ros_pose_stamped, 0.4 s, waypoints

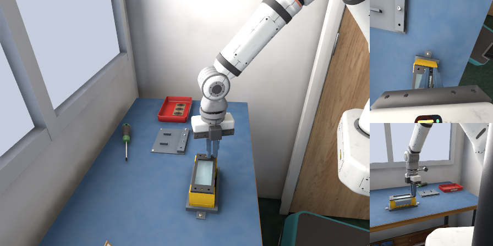R 516 281 881, 0 -1 -100, -84 -54 1, 8. Camera 318 852 1371, 38 -76 -54, -90 -43 -3
pose: {position: {x: 0.5165, y: 0.2805, z: 0.8812}, orientation: {x: 0.876, y: -0.482, z: 0.001, w: 0.003}}
gripper: {position: 0.0082}

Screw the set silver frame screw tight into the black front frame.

pose: {position: {x: 0.5166, y: 0.2806, z: 0.8810}, orientation: {x: 0.818, y: -0.575, z: 0.000, w: 0.003}}
gripper: {position: 0.0004}
